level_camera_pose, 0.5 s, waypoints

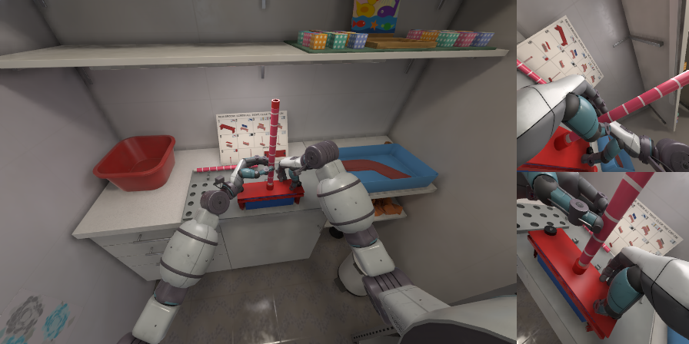R 131 560 552, 0 100 0, -52 0 85, 45, tips 21 25 153, 30 90 155, 6 91 154. L 40 444 535, 98 -6 21, 21 -1 -98, 21, tips 22 -36 153, 30 -78 155, 6 -78 155. Base. Head -8 42. Camera 1552, 0 67 74, 100 0 0
R533640388500600500448500585045t500500500i500500500m500500500 L510611384598494521521499402021t500500500i500500500m500500500 B500500500 E500500

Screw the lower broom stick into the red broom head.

R533644388501600500448501585052t499496500i500505501 L511624384591500542542499409032t500504500i500494500m500494499
